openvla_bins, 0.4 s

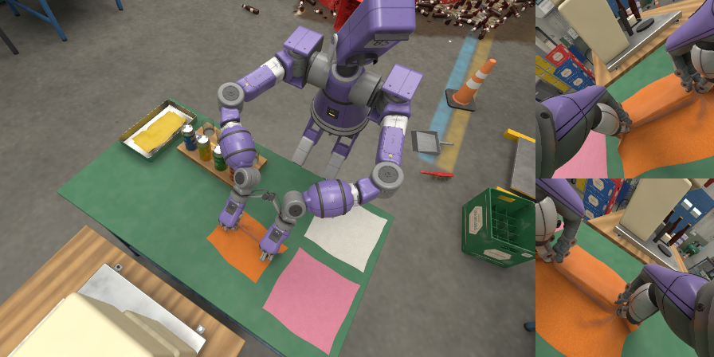R -127 180 1050, -7 53 84, -56 68 -47, 0, tips 15 36 124, 25 46 124, 4 48 126, -13 46 122. L -1 246 1005, -6 52 85, 57 -68 46, 2, tips 13 -46 124, 22 -56 127, 4 -71 124, -13 -58 122. Base. Camera 1035, 6 -53 -85

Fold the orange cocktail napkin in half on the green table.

128 122 116 129 129 127 0 128 128 128 128 128 128 128 128 128 128 128 128 129 123 121 126 127 127 0 128 128 128 128 128 128 128 128 128 128 128 128 128 128 128
